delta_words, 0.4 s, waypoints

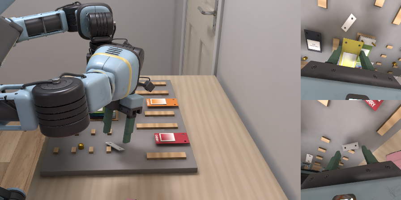R -77 547 910, -14 98 -16, 76 0 -65, 65. L -140 516 1144, 1 100 0, 8 0 -100, 55. Base. Camera 1410, 1 44 90, 100 -3 0

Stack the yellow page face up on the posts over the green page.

R right 0 L right 9 down 3 near 51 tipaway 0 close 10 B500500500
